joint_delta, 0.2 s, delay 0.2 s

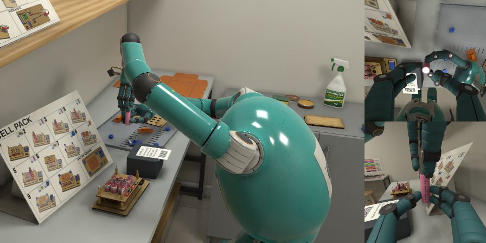R joints 50 62 -17 118 124 -29 37, 508 -70 147, 30 95 1, 95 -30 1, 13, tips 0 -15 145, 12 16 146, -12 15 146. L joints 143 26 -80 60 -67 104 -28, 510 -64 207, 1 8 -100, -8 -99 -8, 37, tips 0 27 146, 12 -27 147, -12 -27 147. Torso joints 382. Base. Camera 28 1426 858, 17 -90 -41, -98 -21 6

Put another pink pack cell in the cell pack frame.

R500500500500500500500487t500510496i500492497m500491497 L496497499501497495502488t500494500i500506500m500506500 B500500500
